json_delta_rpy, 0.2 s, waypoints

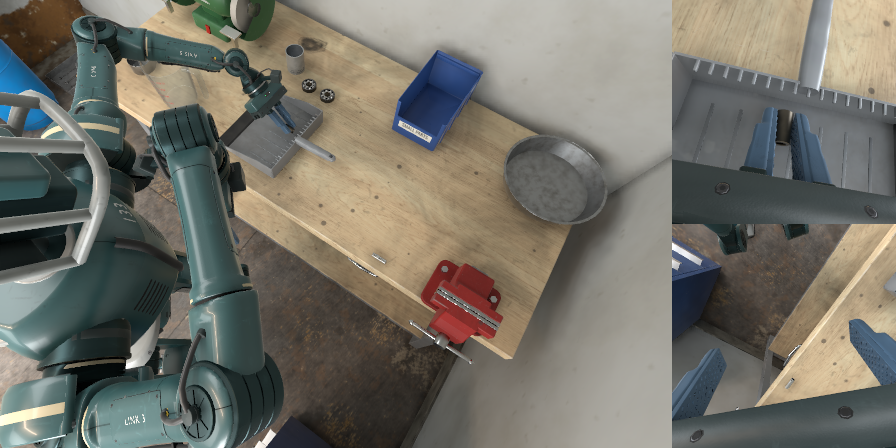R 283 55 1215, 0 0 -100, 0 100 0, 110. L 413 418 951, 50 -48 -72, -70 -72 0, 14. Camera 400 -237 1781, 10 37 -92, 98 -19 3

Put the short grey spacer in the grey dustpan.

{"right": {"position": {"x": 0.1, "y": -0.1, "z": 0.0}}, "left": {"position": {"x": 0.2, "y": 0.5, "z": -9.5}, "grip": 0.00}}
